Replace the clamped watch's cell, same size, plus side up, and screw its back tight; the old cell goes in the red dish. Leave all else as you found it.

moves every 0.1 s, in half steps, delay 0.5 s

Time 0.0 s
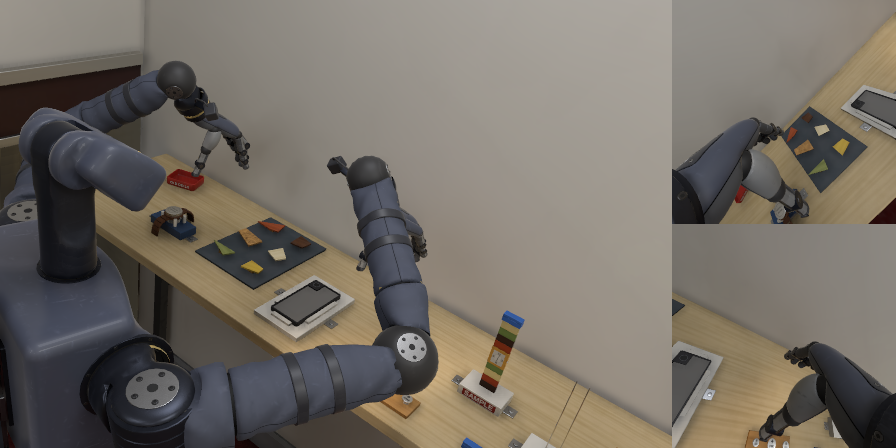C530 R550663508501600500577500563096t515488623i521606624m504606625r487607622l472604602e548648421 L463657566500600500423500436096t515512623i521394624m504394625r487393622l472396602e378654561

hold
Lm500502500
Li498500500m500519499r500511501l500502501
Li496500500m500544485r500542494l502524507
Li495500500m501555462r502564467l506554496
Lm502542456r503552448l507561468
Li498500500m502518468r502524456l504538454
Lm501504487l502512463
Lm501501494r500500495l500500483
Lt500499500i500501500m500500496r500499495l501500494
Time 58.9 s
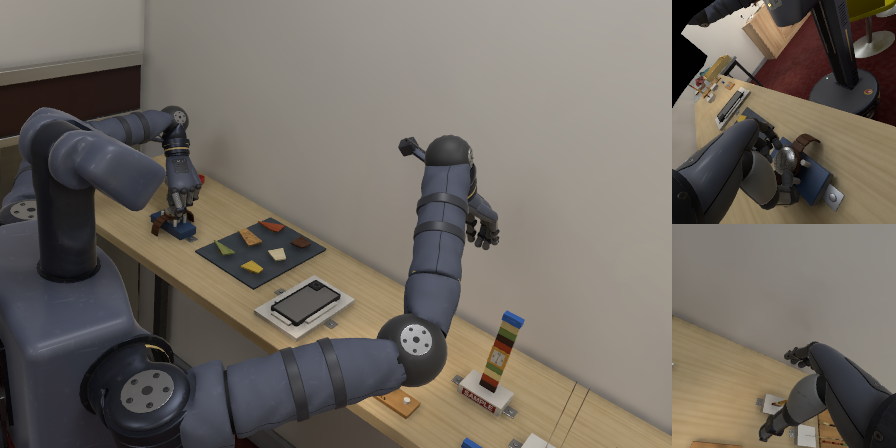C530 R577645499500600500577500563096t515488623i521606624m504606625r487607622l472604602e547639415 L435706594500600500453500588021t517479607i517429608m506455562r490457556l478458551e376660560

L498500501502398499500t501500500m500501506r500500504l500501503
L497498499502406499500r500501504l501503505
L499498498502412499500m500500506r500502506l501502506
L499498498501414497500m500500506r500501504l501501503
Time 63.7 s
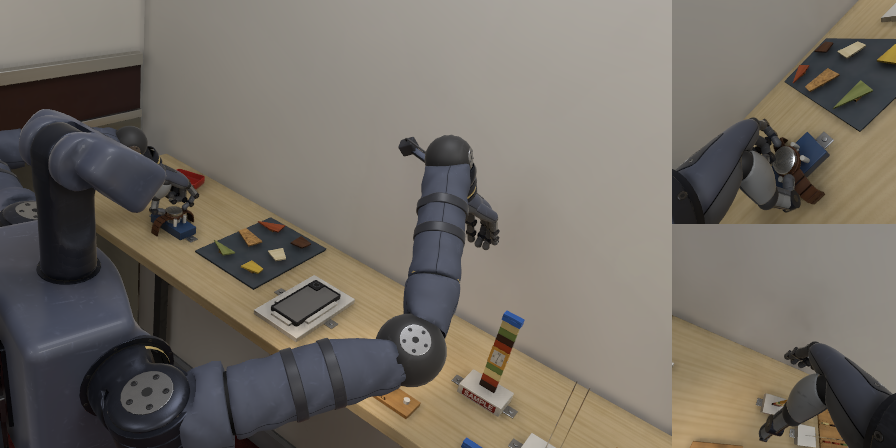C530 R577645499500600499577500563096t515488623i521606624m504606625r487607622l472604602e547639415 L434706594500600500430500429028t517483607i516423608m506457574r490460565l479461559e344659542

Li500505500
L500500500500504500500t500503500i500501500
L500500500500526500500t500500499i501503499
L500502500498550501500t500496498i501505497m500500497r500500498l500500497
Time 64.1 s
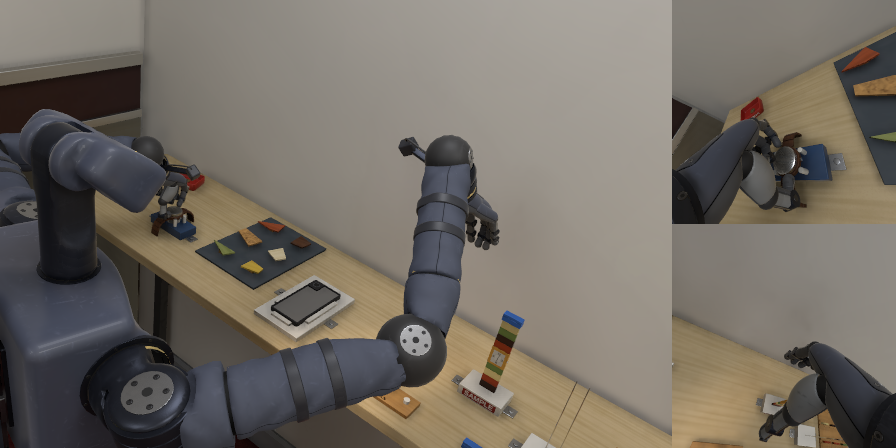C530 R577645499500600500577500563096t515488623i521606624m504606625r487607622l472604602e547639415 L434706594501600500478500402025t517482607i516425608m506457574r490460566l479461560e349660547

L499500498498570501500t500493498i501508497r500500497l501500497
L502500499499582498500m500500497
Re501500502 L500498500501586497500t500493499i501509498m500500497r500500497l501499498e483504485
L500498500501584497500m500500497r500500497l500500498
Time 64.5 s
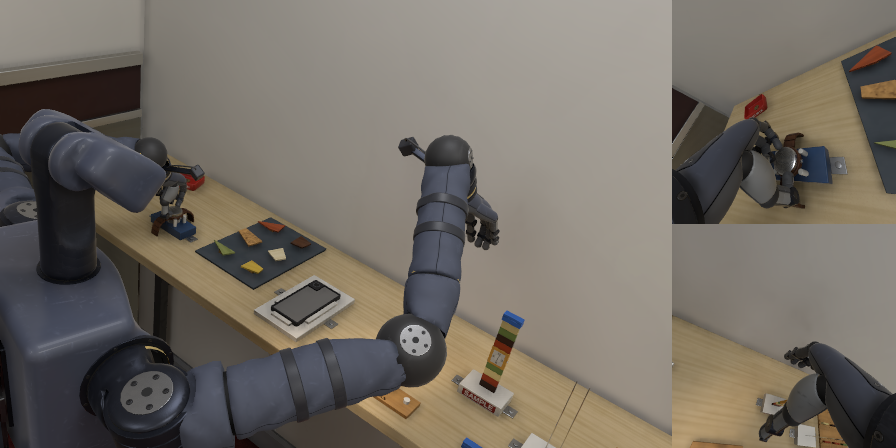C530 R577645499500600500577500563096t515488623i521606624m504606625r487607622l472604602e547639415 L434706594500600500478500402022t517480607i517428608m506457574r490460566l479461560e350660548

L502500499500584500500t501493498m500500497l500500498
L502500499500586500500m500500497r500500497l500500498
L502500499500588500500m500500497l500499498
L502500499500592500500
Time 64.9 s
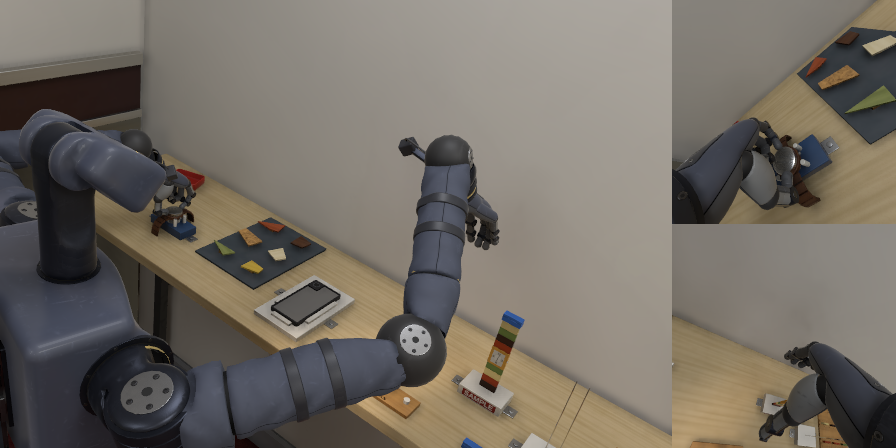C530 R577645499500600500577500563096t515488623i521606624m504606625r487607622l472604602e547639415 L434706594499600499432499427021t516479606i517429607m506457571r491460563l479461557e345659543

L502500499500598500500m500499497r499499498l500499498
L502500499500600500500
L501500497502600499500e578500545
L501500497501590497500m500499499r500499499l500499499
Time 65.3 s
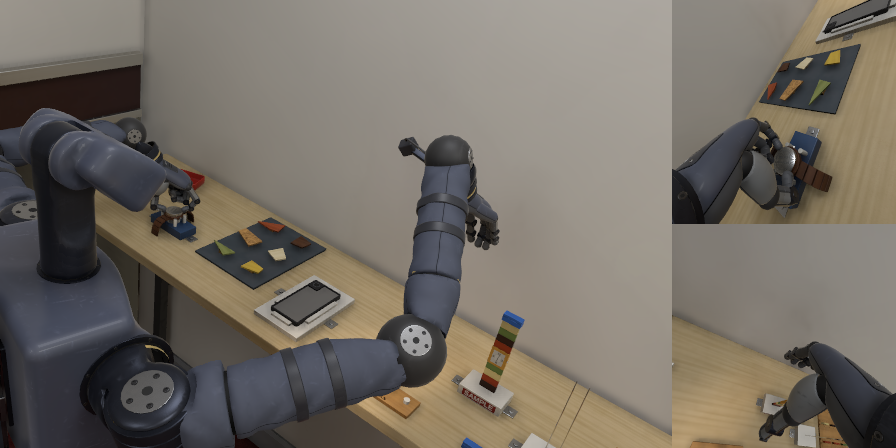C530 R577645499500600500577500563096t515488623i521606624m504606625r487607622l472604602e547639415 L434706595500600500402499482020t517478607i517429608m506457567r491460560l479460554e346660545

L501500497500576500500
L501502497501558502500
L499502498501544502500t497493498r500498499
L500502500500526500500
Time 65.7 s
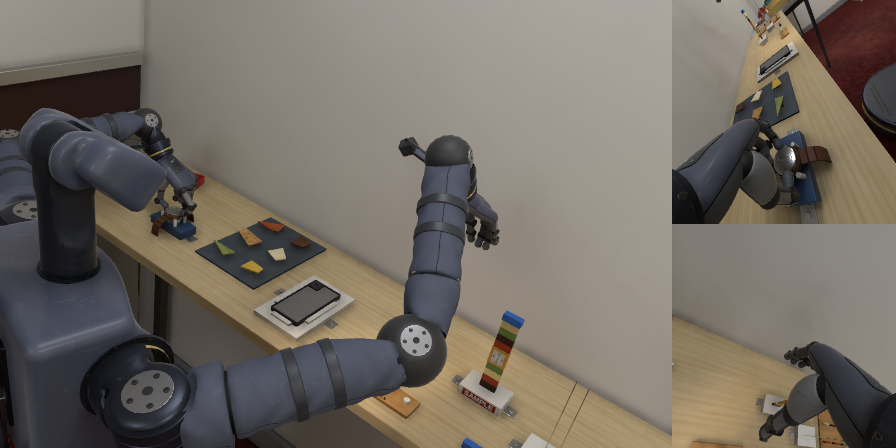C530 R577645499500600500577500563096t515488623i521606624m504606625r487607622l472604602e547639415 L434706595500600500414500551021t517479607i517429608m506456563r490460557l479459552e359661553

L500502500
L500502500501502502500
hold
Lt498494498i501507497
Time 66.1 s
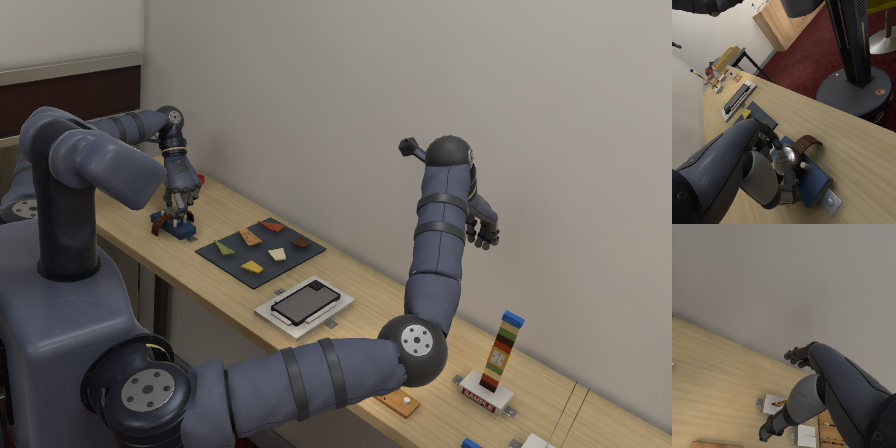C530 R577645499500600499577500563096t515488623i521606624m504606625r487607622l472604602e548639415 L434706594501600500450500587022t520479607i517429608m506455563r490459557l478458551e373661559

Lt499498499i500503499
Lt500501500i500499500
Lt500502500i500498500
Lt499504500i500496500
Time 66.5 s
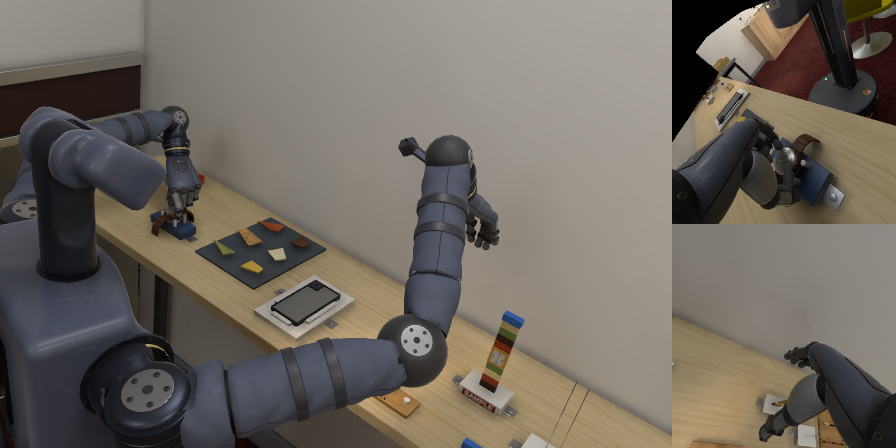C530 R577645499500600500577500563096t515488623i521606624m504606625r487607622l472604602e548639415 L435706594500600500457500590021t518479607i517429608m506455563r490457556l478458551e376661560

Lt499505500i500496500
Li499494500m500501505r500502503l500500502
Lt499502500i499496500m500502507r500502506l500502505
Lm500502507r500502506l500501503
Lt499500500m500500506r500500503l501502505
L500498500t499500500m500500505r500500502
L500488500r500500502e499490503
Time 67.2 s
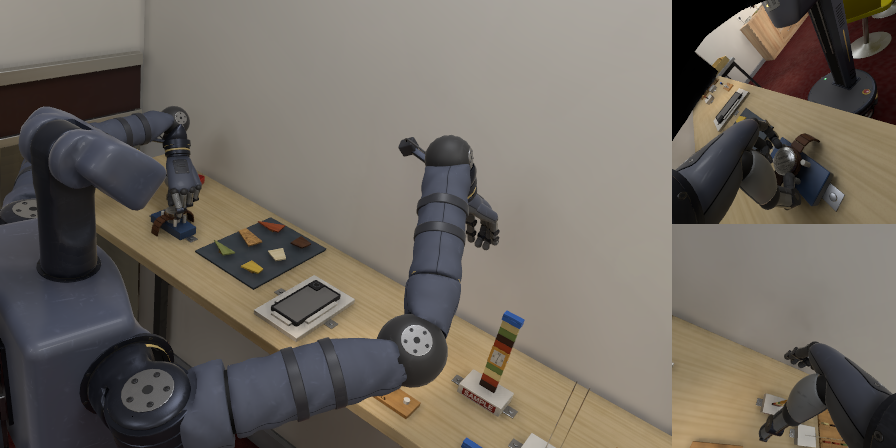C530 R577645499500600499577500563096t515488623i521606624m504606625r487607622l472604602e547639415 L435706594500600500457500590027t518482607i517426608m506455563r490457556l478458551e376661560

L500474500l500500502
L500452496500494500500r500500502
L500434488500488500500r500500502
L498422478500474500500r500500502
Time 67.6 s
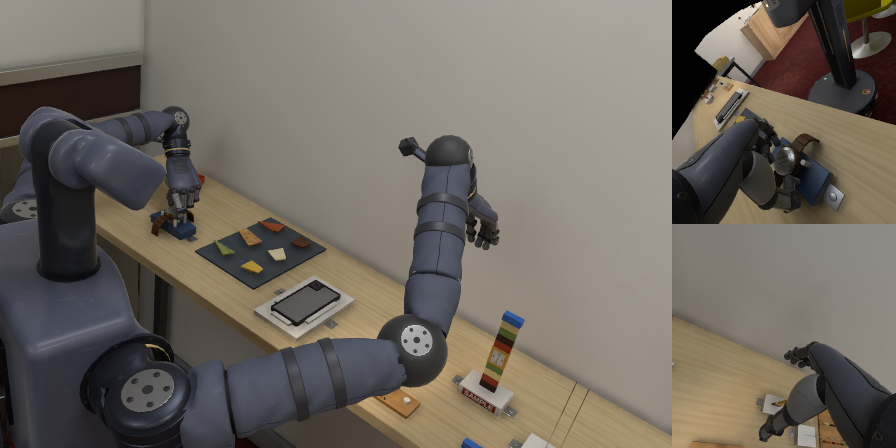C530 R577645499500600500577500563096t515488623i521606624m504606625r487607622l472604602e547639415 L435706594500600500457500590030t517484607i516422608m506457571r490460562l478460555e376661560

L497420469500462500500
L496430467500458500500
L496444467500458500500
L498462475499468498500
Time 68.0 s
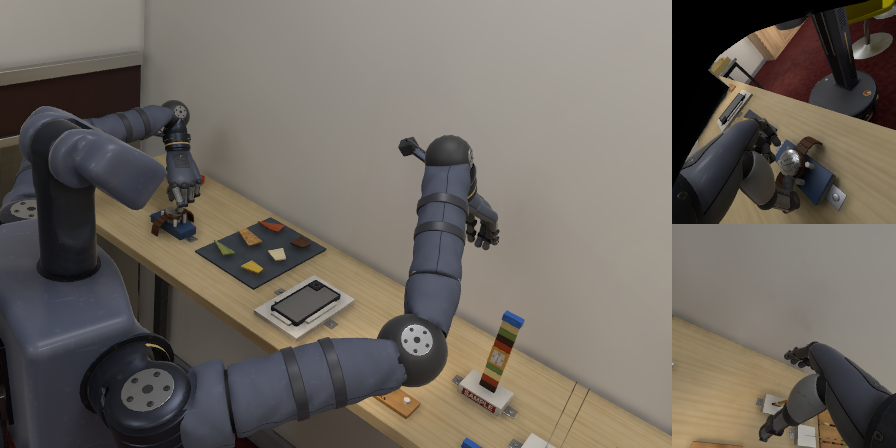C530 R577645499500600499577500563096t515488623i521606624m504606625r487607622l472604602e548639415 L435701594500600500456500590030t516484607i516422608m506457574r490460564l479461559e376659560

L499478484497480499500
L499490491498490501500
L501498497500496500500
hold
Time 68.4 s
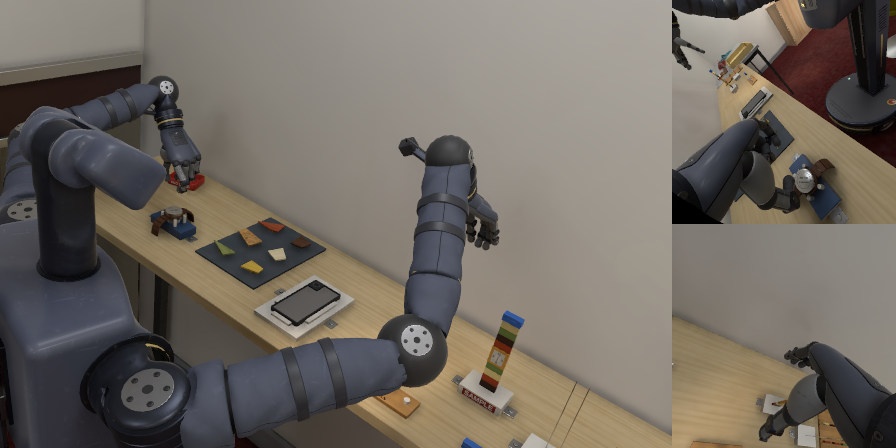C530 R577645499500600499577500563096t515488623i521606624m504606625r487607622l472604602e548639415 L434684588500600501435500576030t516484607i516422608m506457574r490460566l479461559e367656557

L500500500
hold
hold
hold
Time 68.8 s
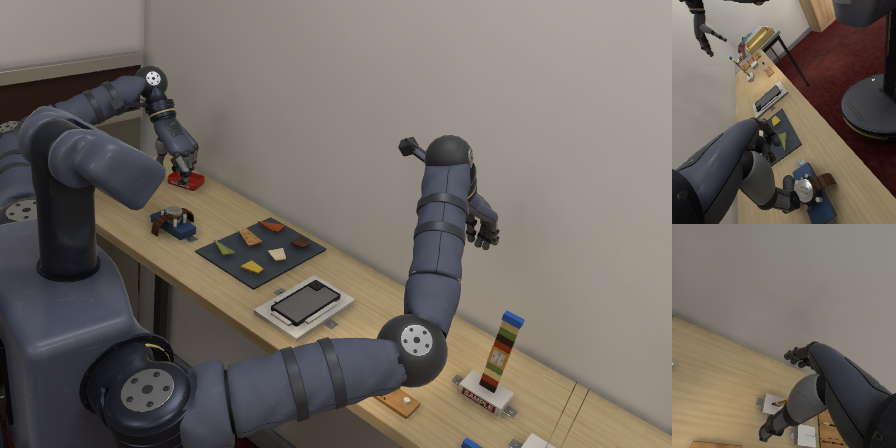C530 R577645499500600499577500563096t515488623i521606624m504606625r487607622l472604602e548639415 L434679584500600500423500564030t516484607i516422608m506457574r490460566l479461559e362656555

hold
hold
hold
hold
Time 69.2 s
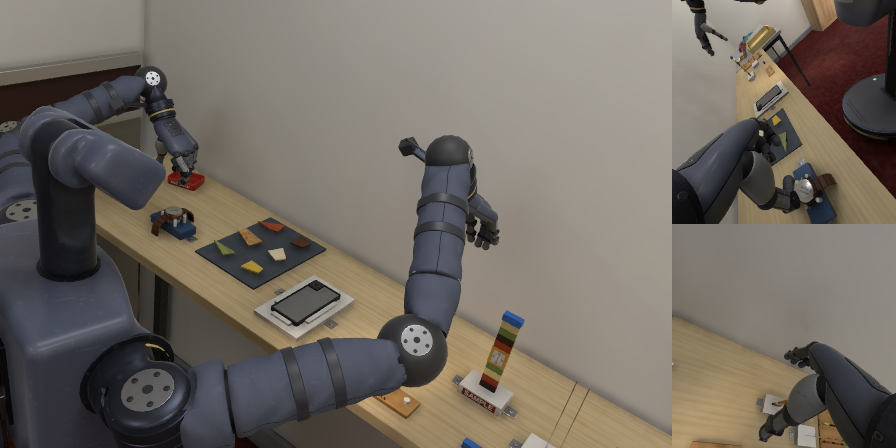C530 R577645499500600500577500563096t515488623i521606624m504606625r487607622l472604602e548639415 L434679584500600500423500564030t516484607i516422608m506457574r490460566l479461559e362656555

hold
hold
hold
hold
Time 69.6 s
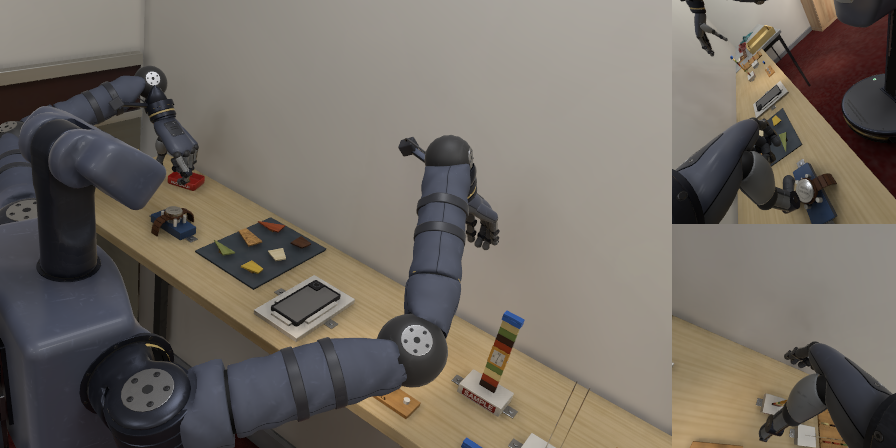C530 R577645499500600500577500563096t515488623i521606624m504606625r487607622l472604602e548639415 L434679584500600500423500564030t516484607i516422608m506457574r490460566l479461559e362656555

done
